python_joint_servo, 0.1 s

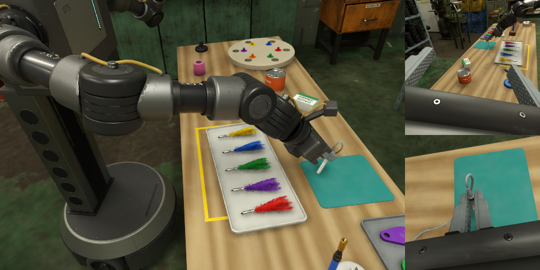R joints 89 32 -105 63 -31 -5 -77, 808 -270 845, 68 24 -69, 34 -94 0, 8. L joints 11 55 34 129 -61 19 -113, 456 338 1087, 62 -78 -7, -75 -57 -33, 110. Torso joints 626. Base. Camera 624 -804 1337, -16 76 -64, 99 15 -7
right.servo_j([1.552, 0.554, -1.829, 1.101, -0.537, -0.084, -1.344])
right.gripper.move(0.008)
left.servo_j([0.185, 0.964, 0.602, 2.260, -1.064, 0.324, -1.980])
left.gripper.move(0.110)
torso.move(0.626)
base.move(0.000, 0.000, 0.000)

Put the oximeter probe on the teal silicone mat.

right.servo_j([1.520, 0.479, -1.836, 0.955, -0.516, -0.023, -1.369])
left.servo_j([0.188, 0.964, 0.598, 2.260, -1.063, 0.323, -1.980])
